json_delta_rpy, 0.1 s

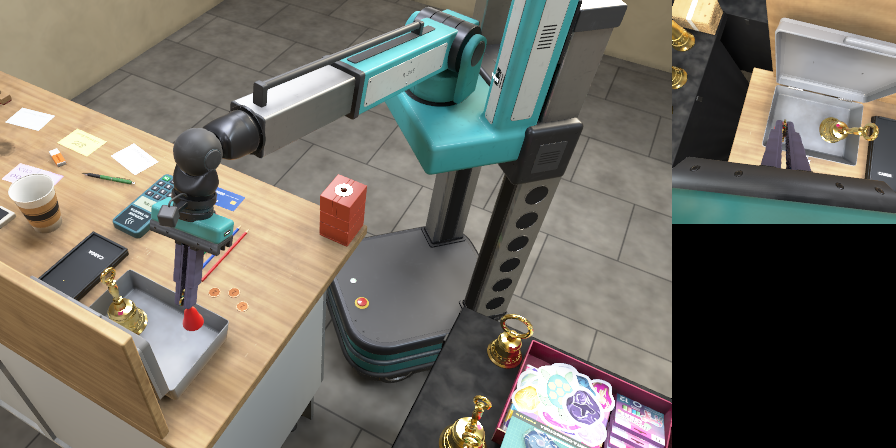R 715 493 309, 24 29 -93, 76 -65 -1, 7. Camera 657 1141 1144, -21 -66 -73, -96 27 3

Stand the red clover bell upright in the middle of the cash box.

{"arm": {"position": {"x": 19.8, "y": -9.3, "z": -0.9}, "rotation": {"roll": 0.0, "pitch": 0.0, "yaw": -1.0}, "grip": 0.00}}
